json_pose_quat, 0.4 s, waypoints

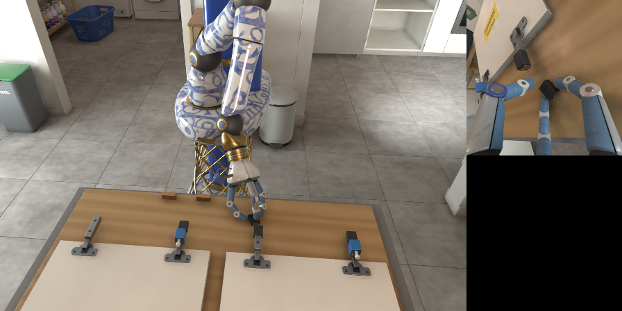R 524 259 834, 57 39 -72, -60 -41 -69, 37, tips 0 -26 146, 23 13 146, -23 13 146. Base. Camera 1161 354 1549, -76 -18 -62, -23 97 0
{"arm": {"position": [0.524, 0.259, 0.834], "rotation": [0.329, -0.820, 0.435, -0.173], "gripper": 0.037, "thumb": [0.000, -0.026, 0.146], "index": [0.023, 0.013, 0.146], "middle": [-0.023, 0.013, 0.146]}, "base": [0.000, 0.000, 0.000]}

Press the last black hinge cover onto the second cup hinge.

{"arm": {"position": [0.524, 0.260, 0.831], "rotation": [0.325, -0.820, 0.437, -0.177], "gripper": 0.024, "thumb": [0.000, -0.020, 0.146], "index": [0.017, 0.010, 0.146], "middle": [-0.017, 0.010, 0.146]}}
